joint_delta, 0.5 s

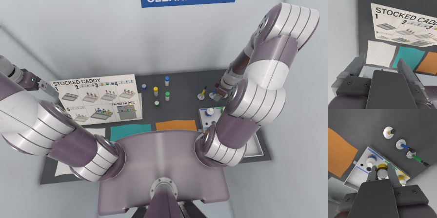R joints 28 29 20 114 2 17 -79, 353 -340 167, 0 1 -100, 75 -66 -1, 30. L joints 45 28 -10 110 0 52 -45, 337 463 342, 0 0 -100, 0 -100 0, 94. Torso joints 802. Base. Head -6 66. Camera 1 -5 855, 40 -4 -91, -10 -100 0

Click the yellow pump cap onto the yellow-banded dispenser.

R663549479421485547523488 L500500500501499499501500 B500500500
